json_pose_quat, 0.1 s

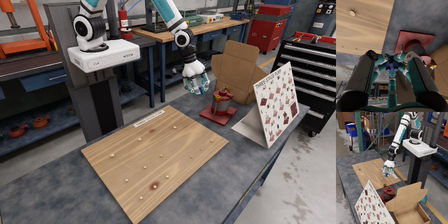R 573 259 182, 33 16 -93, 54 78 33, 25, tips 0 -21 146, 19 -6 146, 12 17 146, -12 17 147, -20 -6 146. Base. Camera 1030 -377 609, -59 56 -59, 68 73 1
{"arm": {"position": [0.573, 0.259, 0.182], "rotation": [0.134, 0.307, 0.933, 0.130], "gripper": 0.025, "thumb": [0.000, -0.021, 0.146], "index": [0.019, -0.006, 0.146], "middle": [0.012, 0.017, 0.146], "ring": [-0.012, 0.017, 0.147], "little": [-0.020, -0.006, 0.146]}, "base": [0.000, 0.000, 0.000]}

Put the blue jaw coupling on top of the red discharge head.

{"arm": {"position": [0.589, 0.309, 0.193], "rotation": [0.106, 0.263, 0.953, 0.109], "gripper": 0.011, "thumb": [0.000, -0.001, 0.135], "index": [-0.010, 0.004, 0.126], "middle": [-0.004, -0.004, 0.129], "ring": [0.007, -0.008, 0.127], "little": [0.009, 0.003, 0.127]}}
